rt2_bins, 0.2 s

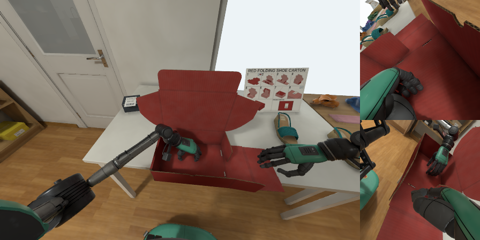R 371 -349 893, 0 6 -100, 12 99 6, 25, tips 45 84 82, 24 123 116, 4 126 120, -16 125 112, -34 113 96. L 428 11 797, 1 -1 -100, -12 99 -1, 57, tips 16 -9 124, 21 -81 126, 4 -82 125, -13 -83 121, -28 -85 109. Base. Head 7 39. Camera 113 11 1357, 72 10 -68, 12 -99 -1

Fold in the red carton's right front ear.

0 127 127 127 128 129 126 174 131 130 123 128 129 127 128 135 123 127 134 124 127 130 126 128 128 128 128 128 128 112 128 128 128 128 128 128 128 128 128 128 128 128 128 128 128 128 128 128 128 128
